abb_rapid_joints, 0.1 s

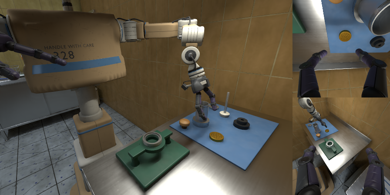R joints 67 55 -32 142 -71 -5 -154, 378 -134 369, 50 71 -50, 82 -57 1, 126, tips 0 -74 146, 0 74 147. L joints 91 50 -100 100 -69 -24 57, 482 368 132, 40 11 -91, -17 99 4, 74, tips 0 45 146, 0 -45 146. Torso joints 592. Base. Camera 764 -111 414, -78 50 -38, 55 83 -4
T_ROB_R: MoveAbsJ [66.8,55.0,-31.6,142.2,-70.5,-5.3,-154.3], vmax, fine, tool0;
T_ROB_R: g_MoveTo 126.1;
T_ROB_R: Set_thumb [0.0,-74.4,146.1];
T_ROB_R: Set_index [0.0,73.6,146.7];
T_ROB_L: MoveAbsJ [90.8,50.2,-100.4,100.4,-68.8,-23.9,56.5], vmax, fine, tool0;
T_ROB_L: g_MoveTo 73.9;
T_ROB_L: Set_thumb [0.0,45.5,145.7];
T_ROB_L: Set_index [0.0,-45.0,146.4];
Set_torso [591.7];
Set_base [0.0,0.0,0.0];

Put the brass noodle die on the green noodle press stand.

T_ROB_R: MoveAbsJ [66.8,55.0,-31.6,142.2,-70.5,-5.2,-154.3], vmax, fine, tool0;
T_ROB_L: MoveAbsJ [84.9,49.2,-100.8,92.3,-61.9,-26.0,57.2], vmax, fine, tool0;
T_ROB_L: g_MoveTo 74.1;
T_ROB_L: Set_thumb [0.0,45.9,146.1];
T_ROB_L: Set_index [0.0,-45.1,146.3];
